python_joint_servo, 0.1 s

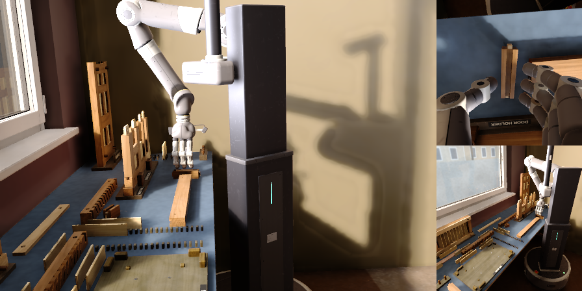R joints -50 71 -20 137 -29 -39 -53, 283 106 74, -2 2 -100, -77 64 3, 40, tips 0 -33 176, 30 31 178, 0 30 178, -30 30 179. Torso joints 980. Base. Camera -1325 980 529, 82 -53 -21, -55 -83 -4
arm.servo_j([-0.879, 1.231, -0.343, 2.399, -0.512, -0.673, -0.919])
arm.gripper.move(0.040)
arm.move_thumb(0.000, -0.033, 0.176)
arm.move_index(0.030, 0.031, 0.178)
arm.move_middle(0.000, 0.030, 0.178)
arm.move_ring(-0.030, 0.030, 0.179)
torso.move(0.980)
base.move(0.000, 0.000, 0.000)

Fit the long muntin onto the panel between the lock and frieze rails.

arm.servo_j([-0.880, 1.288, -0.331, 2.361, -0.474, -0.693, -0.926])
arm.gripper.move(0.033)
arm.move_thumb(0.000, -0.028, 0.175)
arm.move_index(0.030, 0.029, 0.178)
arm.move_middle(0.000, 0.027, 0.177)
arm.move_ring(-0.030, 0.027, 0.178)
